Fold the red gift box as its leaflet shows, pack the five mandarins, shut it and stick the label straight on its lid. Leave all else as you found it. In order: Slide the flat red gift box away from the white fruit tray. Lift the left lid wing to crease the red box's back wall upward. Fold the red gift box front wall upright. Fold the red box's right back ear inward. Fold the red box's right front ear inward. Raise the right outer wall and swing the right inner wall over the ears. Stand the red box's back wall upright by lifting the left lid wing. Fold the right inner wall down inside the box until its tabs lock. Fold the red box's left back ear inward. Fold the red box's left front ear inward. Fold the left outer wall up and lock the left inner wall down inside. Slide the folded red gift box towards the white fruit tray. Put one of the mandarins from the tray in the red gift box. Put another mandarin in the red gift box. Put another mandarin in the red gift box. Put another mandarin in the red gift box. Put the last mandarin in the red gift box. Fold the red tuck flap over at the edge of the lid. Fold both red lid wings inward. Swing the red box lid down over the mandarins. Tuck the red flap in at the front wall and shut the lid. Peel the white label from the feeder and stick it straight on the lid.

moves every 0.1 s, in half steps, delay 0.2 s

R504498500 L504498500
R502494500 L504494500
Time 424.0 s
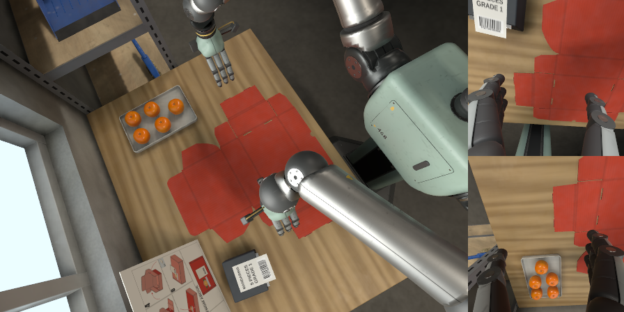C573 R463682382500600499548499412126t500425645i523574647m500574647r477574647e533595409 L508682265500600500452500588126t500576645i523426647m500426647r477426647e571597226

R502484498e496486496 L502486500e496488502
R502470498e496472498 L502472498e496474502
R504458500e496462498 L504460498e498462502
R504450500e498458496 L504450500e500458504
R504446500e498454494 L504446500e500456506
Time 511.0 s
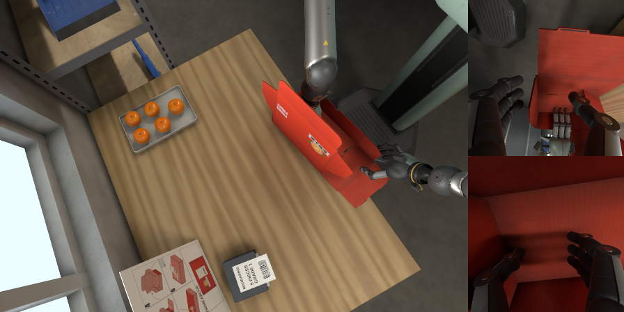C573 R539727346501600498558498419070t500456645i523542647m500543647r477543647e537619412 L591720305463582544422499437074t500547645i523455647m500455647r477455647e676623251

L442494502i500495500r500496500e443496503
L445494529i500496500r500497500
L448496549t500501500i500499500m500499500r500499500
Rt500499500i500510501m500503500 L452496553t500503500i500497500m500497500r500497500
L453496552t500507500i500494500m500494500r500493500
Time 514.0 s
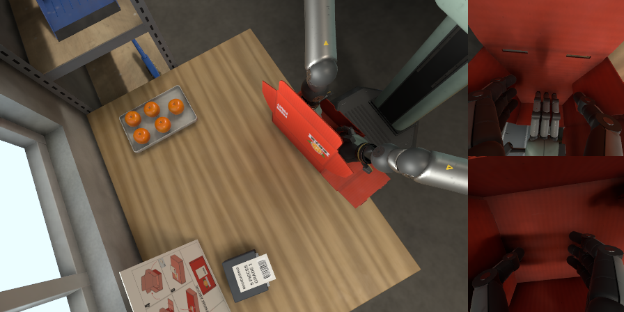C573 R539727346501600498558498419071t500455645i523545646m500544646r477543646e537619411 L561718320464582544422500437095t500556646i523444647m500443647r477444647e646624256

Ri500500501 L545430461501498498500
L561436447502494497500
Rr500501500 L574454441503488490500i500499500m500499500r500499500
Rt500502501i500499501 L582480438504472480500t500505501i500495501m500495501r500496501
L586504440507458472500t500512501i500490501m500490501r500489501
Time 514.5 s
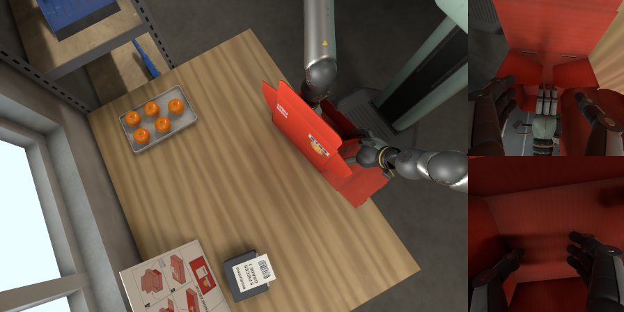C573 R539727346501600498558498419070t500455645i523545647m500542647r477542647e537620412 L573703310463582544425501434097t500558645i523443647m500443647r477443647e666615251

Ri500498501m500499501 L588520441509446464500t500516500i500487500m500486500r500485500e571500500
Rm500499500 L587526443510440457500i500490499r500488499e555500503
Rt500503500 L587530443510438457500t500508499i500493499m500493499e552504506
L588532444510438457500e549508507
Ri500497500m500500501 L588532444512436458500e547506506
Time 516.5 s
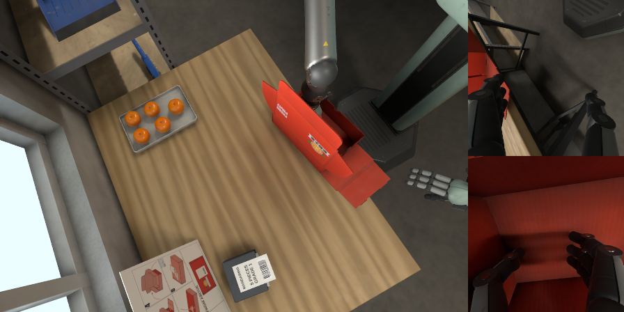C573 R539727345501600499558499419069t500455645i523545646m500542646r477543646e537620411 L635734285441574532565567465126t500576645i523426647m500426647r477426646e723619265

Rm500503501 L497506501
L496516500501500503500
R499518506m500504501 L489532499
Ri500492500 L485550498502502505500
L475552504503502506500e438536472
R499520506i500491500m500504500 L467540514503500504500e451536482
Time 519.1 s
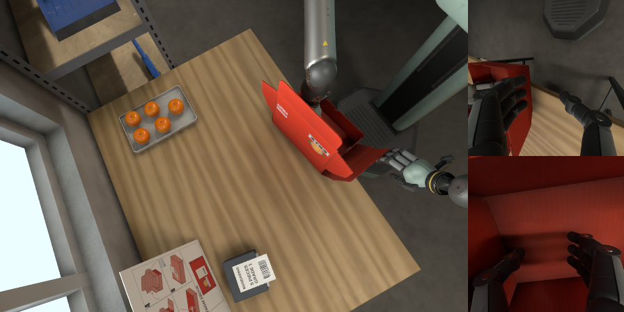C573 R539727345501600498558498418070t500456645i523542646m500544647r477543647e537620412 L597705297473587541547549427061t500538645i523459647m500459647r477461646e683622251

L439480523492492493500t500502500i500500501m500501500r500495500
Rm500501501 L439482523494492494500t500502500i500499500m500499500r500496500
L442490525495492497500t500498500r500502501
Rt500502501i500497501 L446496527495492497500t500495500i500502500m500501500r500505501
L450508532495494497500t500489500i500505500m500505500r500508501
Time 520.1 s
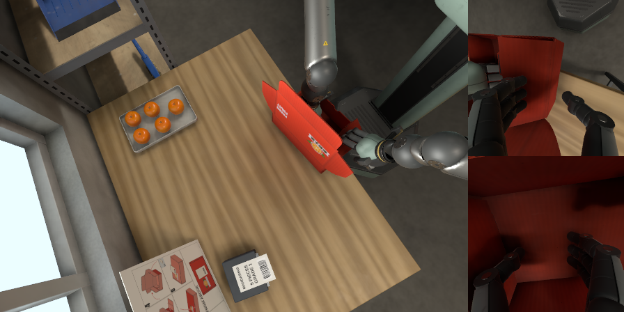C573 R539727345501600499558498418070t500456645i523542647m500544647r477543647e537620412 L569704311477593528559537428049t500530644i523463646m500463646r477463646e646622256

Ri500498501 L495518509i500494501m500495501r500496501
Li500496500m500496500r500499500
Li500499500
Rt500501500 Li500501500m500499500
Li500502500m500501500
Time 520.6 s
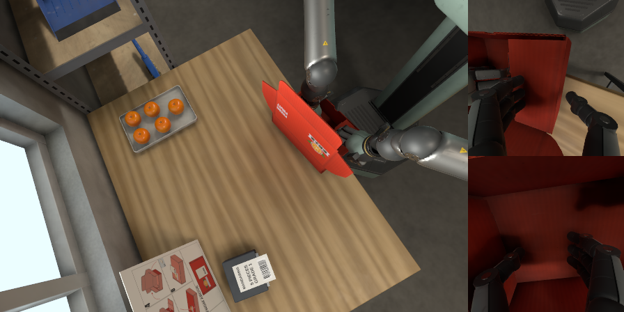C573 R539727345501600498558498418070t500456645i523542647m500544647r477543647e537620412 L567709314478594527559535427069t500543645i523456647m500457647r477458647e643624257

Rm500499500 Lm500502500
Ri500499501 L497504501497500498500t500497500i500503500m500503500r500504501
L497506501492500493500i500505500m500505500r500504500
R499518506 L496514503484500487500t500495500m500505500r500505500
L495522504477500480500t500495500i500505500m500505500r500505500
L496528507473500478500t500495500i500507500m500507500r500507500e411486549
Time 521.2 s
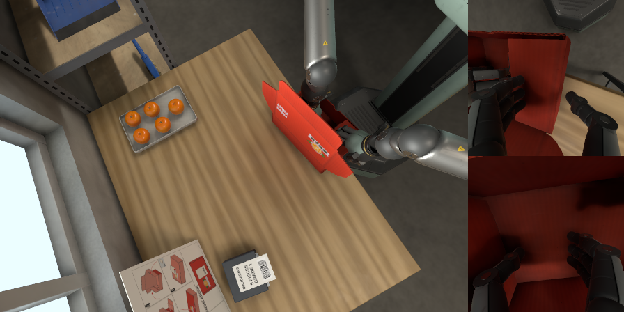C573 R539727345501600498558498418070t500456645i523542647m500544647r477543647e537620412 L567710314481595523560530426065t500542645i523459647m500459647r477459647e638623260

Rt500501500 L497530505471500477500t500495500i500509500m500505500r500505500e412482556
L499530502473500478500t500495500i500505500m500505500r500505500e417482559
L502528501478500481500t500495500i500499500m500499500r500498500e430480555
Ri500500501m500498500 L501520498483500486500t500495500e446476548
L502514497487500490500t500495500m500497500r500497500e462482536
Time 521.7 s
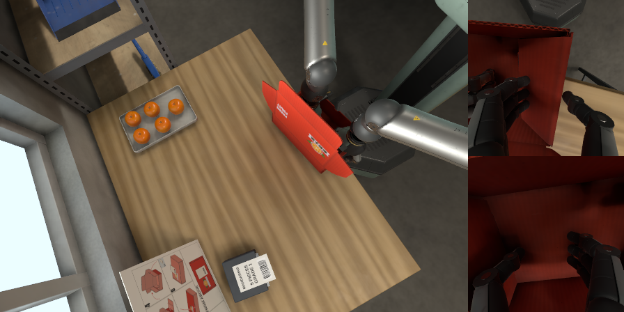C573 R539727346501600498558498418070t500456645i523542647m500544647r477543647e537620412 L566718314500600500563500422052t500535645i523466647m500466647r477466646e617618273

L502512497490500494500t500495500i500499500e474490527
Rt500500501 L504510497493500496500t500494500e482492520
L505506496t500494500e492496510
L502502497500500500500t500494500e500500500
L505502496507500504500t500494500e517504482
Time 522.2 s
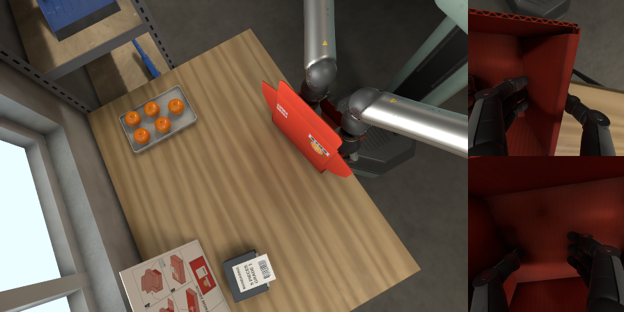C573 R539727346501600498558498419069t500456645i523543647m500543647r477543647e537620412 L567721313507599490562488423048t500529645i523463647m500463647r477463646e611614280

R502518505t500499500 L506502494517500511500t500494500e543508455
Ri500500501 L508500490525500521500t500494500e575520432
Ri500500501m500498500 L509496489533500527500t500494500i500501500
Ri500501500 L509494489536500529500t500494500
L508494490536500529500t500494500i500501500
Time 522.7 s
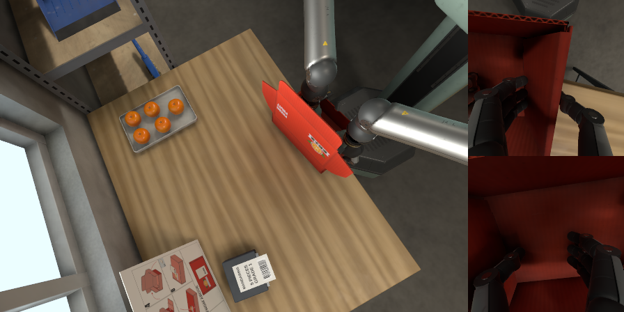C573 R539727346501600499558498419069t500456645i523543647m500543647r477543647e537620412 L568721312496600505563506422041t500521645i523462647m500462647r477462647e626618266

Rt500499500i500501500 L507494492533500527500t500494500
L506494494525500521500t500495498i500503500m500503500r500503500
Rm500499501 L503496495516500513500t500485493i500510499m500509499r500509499
Ri500502501 L502498497t500476486i500516497m500516497r500516497
L500500500497500498500t500475485i500518496m500518497r500518497
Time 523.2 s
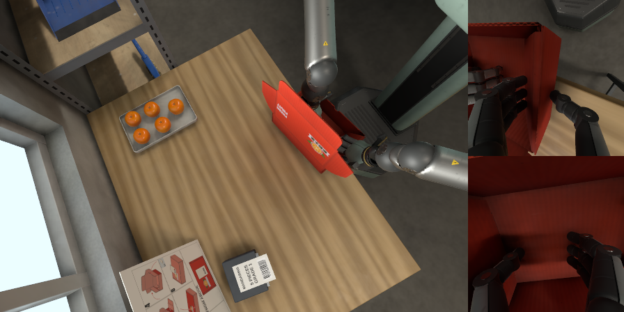C573 R539727345500600498558498418069t500455645i523542646m500542646r477543646e537620412 L569719310474591532557541429034t500514645i523462647m500462647r477462647e648624256

Rr500501500 L497500505486500488500t500477487i500517496m500517497r500517497
L492500510471500477500t500480489i500513497m500513497r500513497
Rt500500501i500503501m500500501e505510487 L491504511458500468500t500480490e374466558
Re505508487 L490510513453500460500r500511498e351462587
L490516513452500459500t500478488i500509499m500509499r500509499e348468612
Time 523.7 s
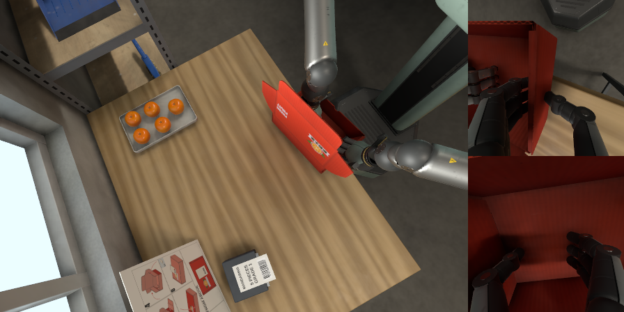C573 R539727345500600498558498418069t500455645i523542646m500542646r477542646e537620412 L570720310484597519561525425014t500506641i523474645m500474645r477473645e633619262

Ri500504501 L493520512454500463500t500476486i500510499m500509499r500510499e364476626
Rm500500501 L495524509462500470500e392480616
Re502516497 L497524505475500479500e429492591
Rm500500501 L499524502486500488500e460500556
Rt500499500 Lt500471482e479508530
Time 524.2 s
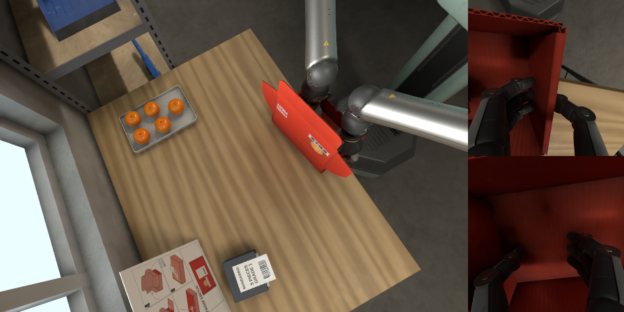C573 R539727346500600498558499418069t500456645i523543647m500543647r477543646e537620411 L568720311513598483561478424017t500511645i523476644m500476644r477476644e605609287

hold
hold
hold
Rt500498500i500504501 L503524499503500502500
L505522496513500510500
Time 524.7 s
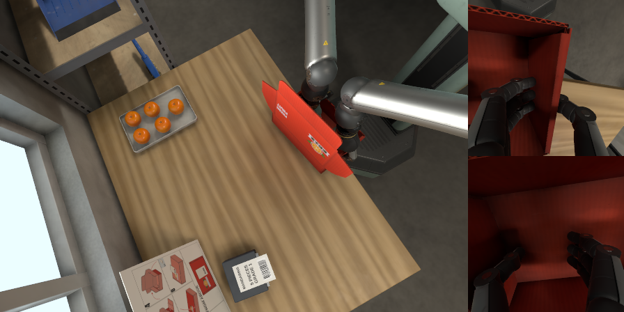C573 R539727346500600498558498418069t500456645i523543647m500543647r477543646e537620411 L568720311515597480561475425018t500511645i523476644m500476644r477475644e603608289

Rm500499500 L506518494528500520500
L506514494542500532500
L506508494549500539500e629524391
Rt500498500 L505504496552500543500t500475485i500512497m500511497r500511497e643534403
L500498500552500543500t500479487i500513496m500513496r500513496
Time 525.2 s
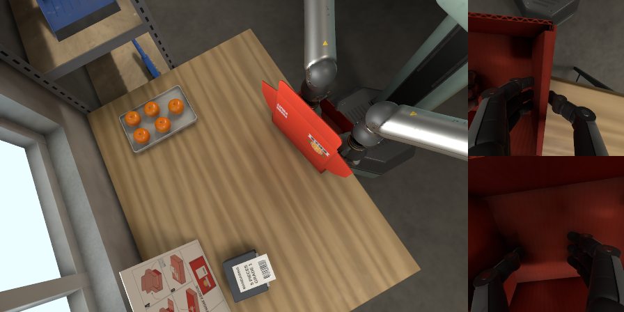C573 R539727345501600499558498418069t500455645i523542647m500543647r477543646e537620412 L570720310492599510562513423014t500505641i523473646m500473646r477473646e626610266

Rm500501501 L496490503548502541500t500482490i500514496m500514496r500514496
L495486504537502532500t500482491i500514496m500514496r500514496
Ri500506501 L494484506524500523500t500482490i500510497m500510497
R501518507 L494486506509500512500t500481490
L494486506499500502500i500511496m500511496
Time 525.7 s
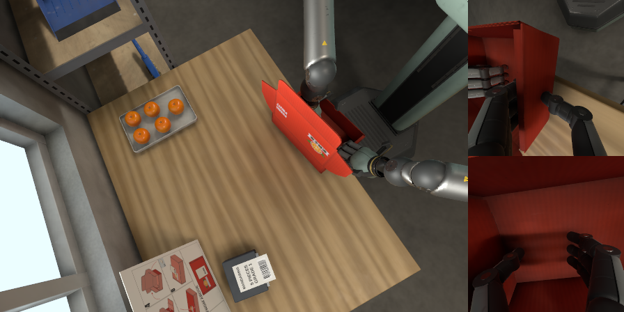C573 R539727345501600498558497419070t500455645i523542646m500542646r477543646e536620413 L570721309465583543553555436004t500501640i523479645m500478645r477478645e654621254

L492488510485500490500
L490492513471502477500
Ri500506501e506512485 L489496517458502465500e373452551
Rm500502500 L486498517448500457500e340448583
L486506517445500455500e333462611
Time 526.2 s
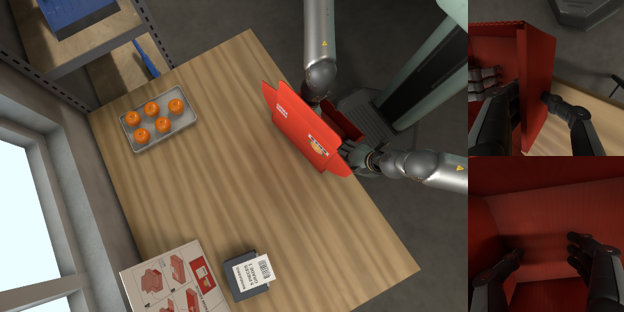C573 R539727345501600498558498419070t500455645i523542647m500542647r477543646e536620412 L570721309481595525560531426003t500500641i523479645m500479645r477479645e639614259

L486512517445500458500t500479486i500509497m500508498r500508498
Rt500500501i500507500 L488516518453500465500
Rt500500501 L489518515467500473500
Rt500499500 L490520513483500486500
Rt500499500i500507501r500499500 L494520510492500493500
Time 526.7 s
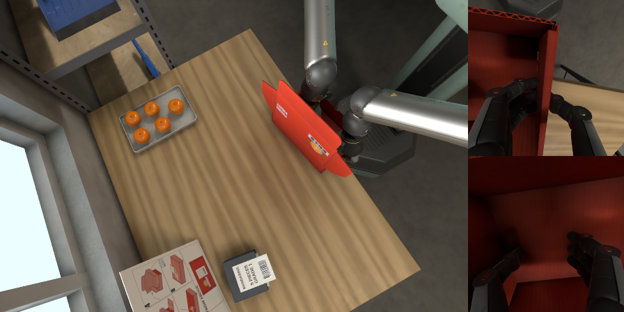C573 R539727346500600499558499418070t500455645i523543646m500543646r477544646e537620411 L569720310514597482561477425004t500503642i523482643m500481644r477481644e605608287

hold
Rm500502501
hold
hold
R503502504t500496500i500511501m500506501r500503501 L495516509503500502500t500477485i500504499m500505499r500505499
R503484504502498501500t500493500i500513501m500508501r500505501 L495512509507502504500t500478487i500504500m500504500r500504500
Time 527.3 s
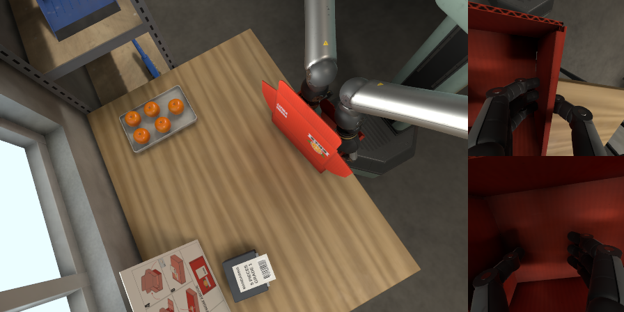C573 R539727346500600498558499418070t500455645i523543646m500543646r477543646e537620412 L569720310517596478561473426004t500504643i523482643m500482643r477481644e603609290

R502450501t500494500i500511500m500508500r500505500 L496506507510502508500t500479488i500503500m500503500
R501416503501496503500t500497500i500500499m500502500 L501500503511500509500t500480489r500504500
R503402504502494501500i500495499m500499499 L496498500510502508500t500482489i500504500r500504499
R502398508500494500500i500493500e503426511 L490496494506506506500t500483490
R495406525497496501500i500496500m500498500e502416529 L482496488501510503500t500482490i500508498m500508498r500508498
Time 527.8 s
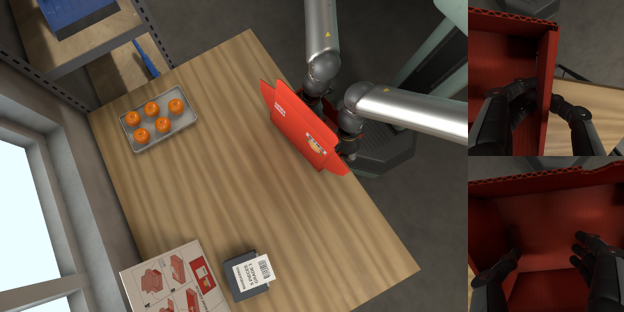C573 R539715346500600499560500420083t500450645i523554647m500551647r477548647e536611415 L568720311511598486562482423005t500502642i523480644m500479645r477479645e608608283

R488416546497494501500m500499500 L475498484500512500500i500509498r500509498
R479434575493492501500 L470500483500514500500m500509498
R470452595487490502500 L469498485498514499500
R465464609486490504500e497484638 L475498488497512501500
R462468614486488504500 L481498489499510502500
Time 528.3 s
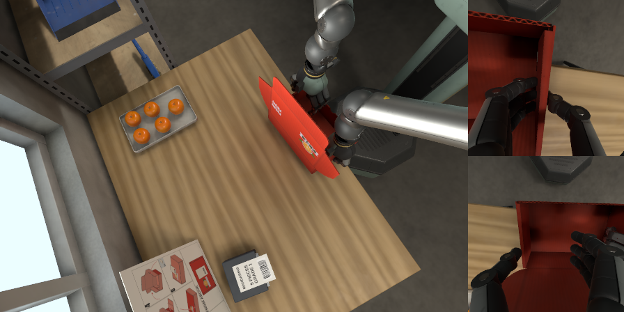C573 R535693358499600495565497424081t500450645i523549647m500548647r477548647e534595436 L561720306508599487553485417005t500501643i523479645m500479645r477479645e607607285

R466470607486488504500 L490498492500506500500
R468472599487488502500
R477480574492492502500
R484488549495494502500
R493494521
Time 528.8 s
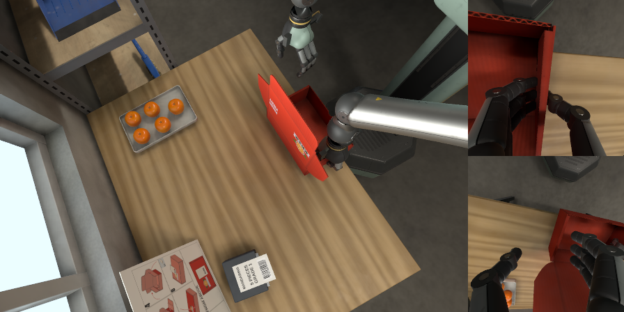C573 R525684387496598481573490433081t500450645i523549647m500548647r477548647e540596473 L557719305508599486548485414005t500501643i523479645m500479645r477479645e606607286

hold
hold
L503500499
hold
hold
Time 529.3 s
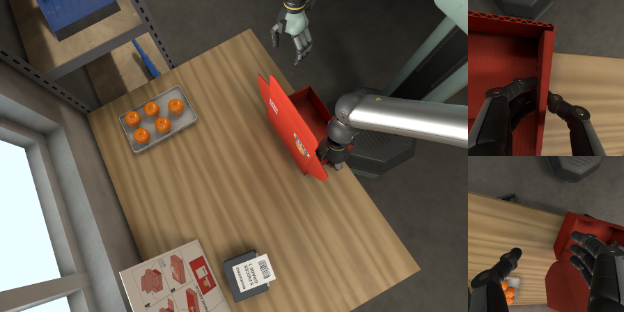C573 R524683391496598480574489434081t500450645i523549647m500548647r477548647e541597476 L557720305507599487548485414005t500501643i523479645m500479645r477479645e606607286

R504498500
R506496501 L504500500
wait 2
L503498499t500483490
hold
B502500500
B507500500
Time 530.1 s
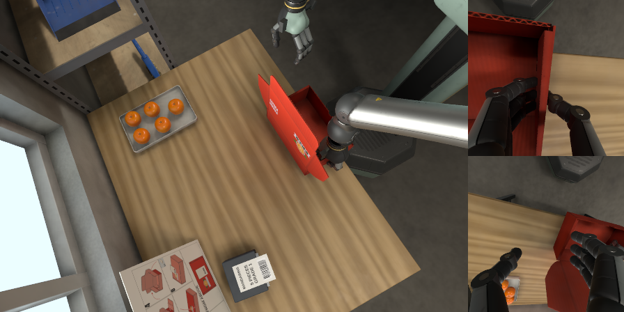C573 R524683391496598480574489434081t500450645i523549647m500548647r477548647e541597477 L558720305507599487548485414005t500501643i523479645m500479645r477479645e606607286

B514500500
B522500500
B530500500
B536500500
Lt500483490r500511496 B542499500
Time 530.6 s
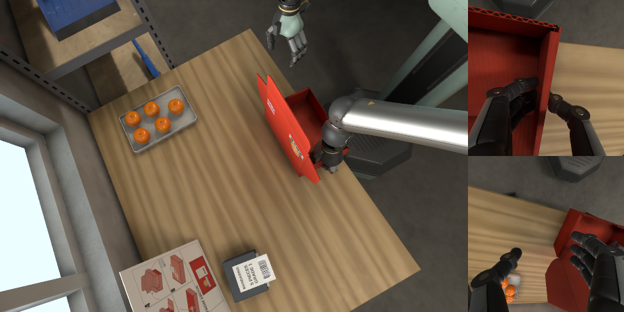C573 R516683387496598480574489434081t500450645i523549647m500548647r477548647e533597472 L550719300507599486548485414005t500502643i523481645m500479645r477477646e598608282

B546499499
B549500499
L503498499 B551500500
B553500500
B552500500
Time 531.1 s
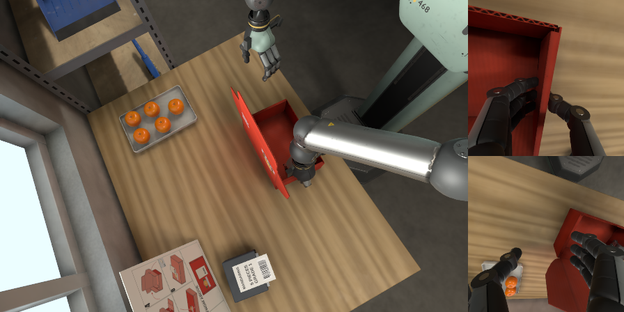C573 R494683375496598480574489434081t500450645i523549647m500548647r477548647e511597460 L527719289507599486548485414005t500502643i523481645m500479645r477478645e576607269

B551500499
B550499499
B547499500
B542500500
B536500500
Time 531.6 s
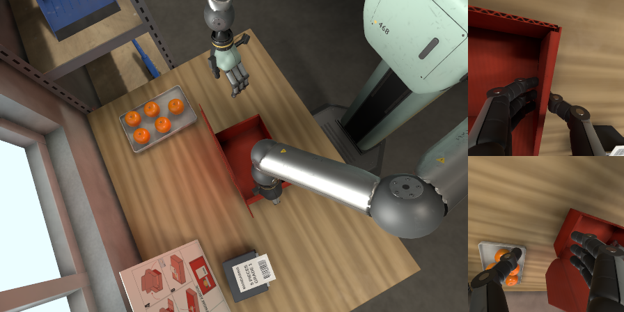C573 R469683362496598480574489434081t500450645i523549647m500548647r477548647e487597447 L502720275508599487548485414005t500502643i523481645m500479645r477478645e551607256

B531500500
B524500500
B517500499
B509499500
hold
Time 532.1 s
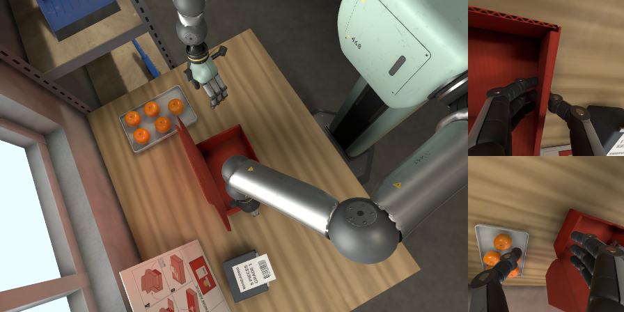C573 R455683355496598480574489434081t500450645i523549647m500548647r477548647e474597440 L489720268508599487548485414005t500502643i523481645m500479645r477478645e538607249

hold
hold
R501500498
hold
hold
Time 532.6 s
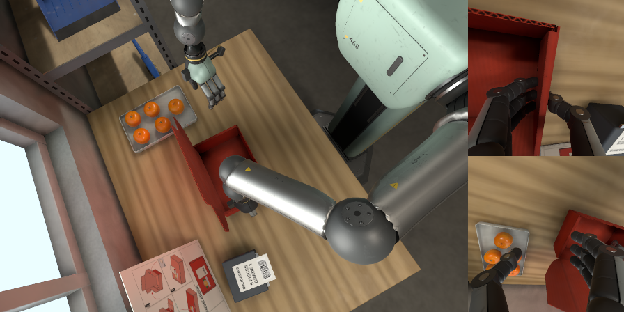C573 R455683355496598480574489434081t500450645i523549647m500548647r477548647e473597440 L489719268507599486548485414005t500502643i523480645m500479645r477478645e537607249

hold
hold
L503496499t500487493i500507498m500507498r500508498
L503496499t500495497i500503499m500503499r500503499
L503496499t500501500i500499500m500499500r500499500
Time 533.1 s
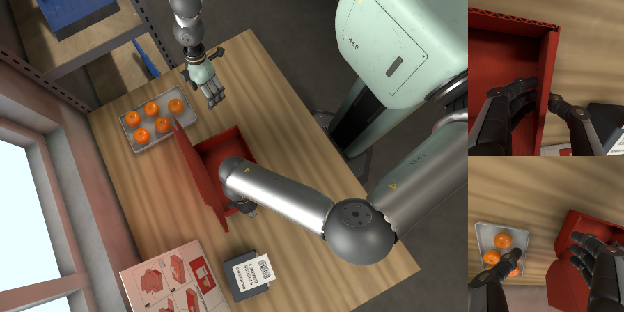C573 R455683355496598480574489434081t500450645i523549647m500548647r477548647e473597440 L488719268507599486548485414005t500502643i523480645m500479645r477478645e537607249

L503496499
L503488499502500501500i500499500m500499500r500499500
L504472500505502503500t500500499i500499500m500499500r500499500
L505448498511502506500t500502499i500497500m500497500r500497500
L510428494515506510500t500509500i500492500m500493500r500493500
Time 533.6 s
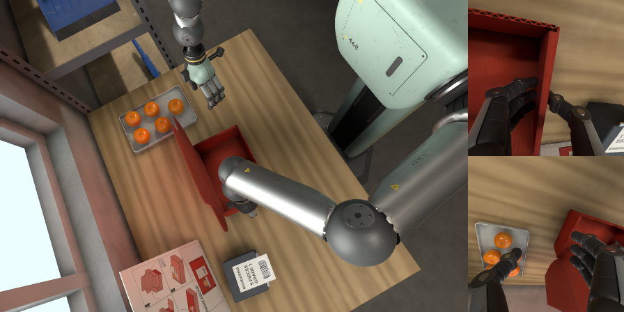C573 R455683355496598480574489434081t500450645i523549647m500548647r477548647e473597440 L488717268507599488548486413008t500504644i523479645m500477645r477476645e538605247

L527422485510520515500t500518501i500488501m500489501r500489501
L544428474500536521500t500523502i500487501m500487501r500487501
L559452455487556523500t500524501i500487501m500487501r500486501e589452446
L571478438475572525500t500520501i500487501m500487501r500487501e602480440
L565506431469574524500t500517500i500487500m500487500r500487500e604520436
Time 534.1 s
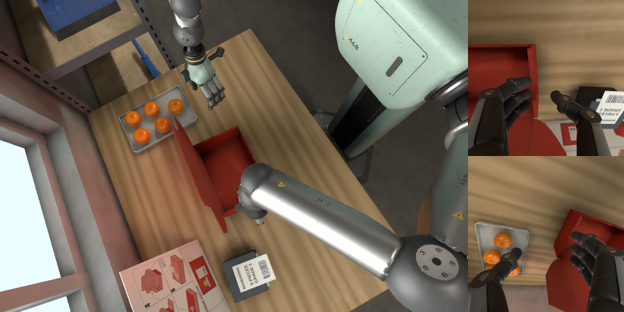C573 R455683355496598480574489434081t500450645i523549647m500548647r477548647e473597440 L496699262488599491523494403042t500523645i523465646m500464646r477463646e558592232

L557522429466570520500t500515500i500487500m500487500r500487500e609552435
L541526443472554514500t500511500i500492500m500492500r500491500e584554455
L527522463481536510500i500496500m500496500r500496500e561546472
L514512483489518503500i500501500m500500499r500501500e530526487
Lm500502500
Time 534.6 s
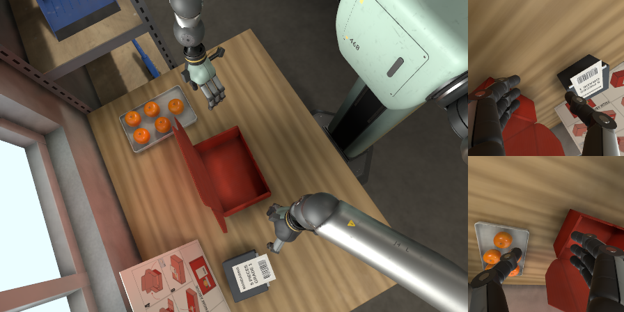C573 R455683354496598480574489434081t500450645i523549647m500548647r477548647e473597440 L509703246464591480472469409076t500543645i523450647m500449647r477447647e584602218

Li500502500r500503500
L501498503500500500500i500503500m500503500r500503500
Li500503500m500503500r500503500
Li500503500m500503500r500503500
Li500503500m500503500r500503500
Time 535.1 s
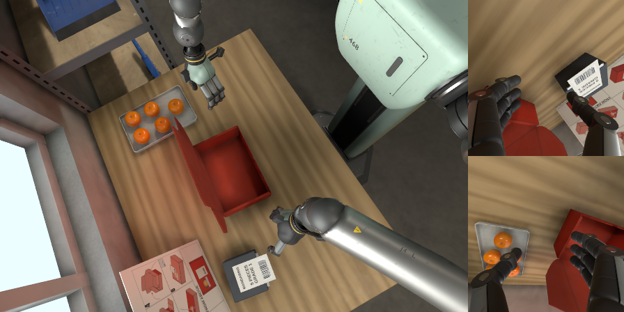C573 R455683355496598480574489434081t500450645i523549647m500548647r477548647e473597440 L509703246463591480470468410074t500544645i523453647m500452647r477450647e585603218

Li500503500m500503500r500503500
Li500503500m500503500r500503500
Lm500503500r500503500
R494504503503502499500t500503500i500496500m500496500r500496500 Lr500503500
R477512508503506499500t500504500i500495500m500495500r500495500 Lr500503500
R454524513505512498500t500504500
R429536520511518497500t500499500i500499500m500499500r500499500
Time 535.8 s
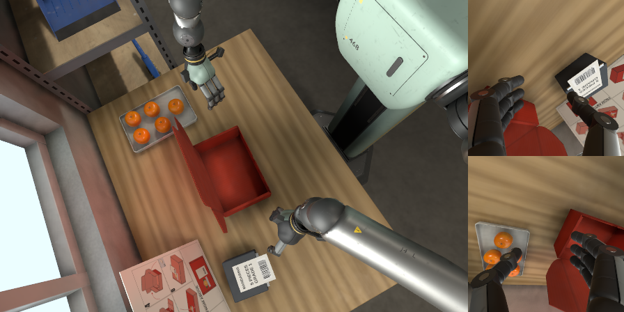C573 R454684355496598481573490433078t500451645i523547647m500547647r477547647e472597439 L509703246463591480470468410070t500545645i523456647m500457647r477455647e585603218

R411546524514522496500t500503500i500498500m500499500r500498500
R400550527515524494500t500499500i500499500r500499500
R400550527514524496500
R408546527513524498500t500504500i500497500m500497500r500497500e479516427
R427534521512520500500t500501500i500499500m500499500r500499500
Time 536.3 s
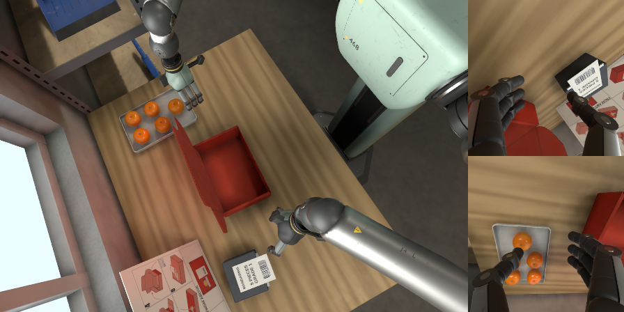C573 R431696361499600492559494419073t500453645i523544647m500544647r477544647e467602426 L509703246463591480470468410070t500545645i523457647m500457647r477457647e585603218

R448522515509514500500t500503500i500499500m500499500r500499500
R473512508504508500500t500501500i500501500m500501500r500501500
hold
hold
R504498502
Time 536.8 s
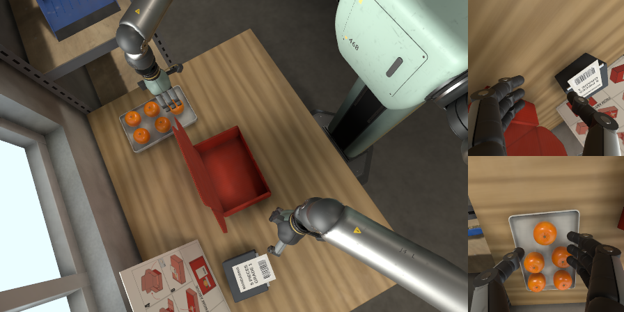C573 R415704365500600500547500412070t500455645i523542647m500543647r477542647e464605416 L509703246463591480470468410070t500545645i523457647m500457647r477457647e585603218

hold
R502502501t500498500i500502500m500502500r500502500
R502512501
R504526502
R504544502t500499500
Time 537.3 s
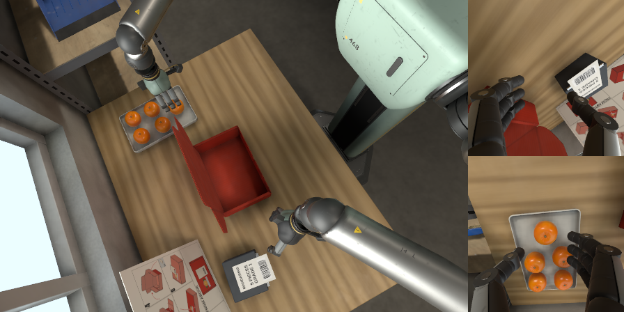C573 R416704365500600500548500412071t500455645i523544647m500544647r477543647e464605416 L509703246463591480470468410070t500545645i523457647m500457647r477457647e585603218

R504554502
R504554502
R502550501t500502500i500498500m500498500r500498500
R502540501t500505500i500495500m500495500r500495500
R502528501
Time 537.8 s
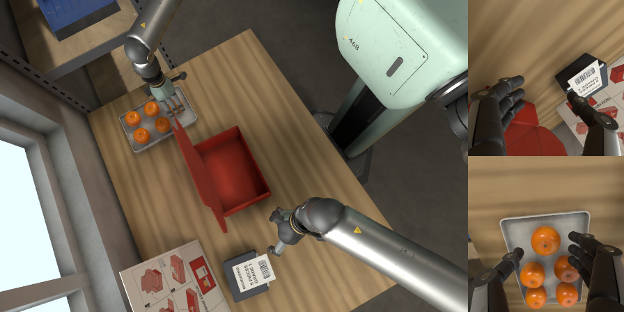C573 R416717366500600500547500412073t500454645i523544647m500545647r477544647e463613414 L509703246463591480470468410070t500545645i523457647m500457647r477457647e585603218

R502514501i500495500m500495500r500495500
R502504501t500501500i500499500m500499500r500499500
R502500501t500505500i500497500m500498500r500497500
Rt500501500i500499500r500499500
Rt500504500i500496500m500496500r500497500
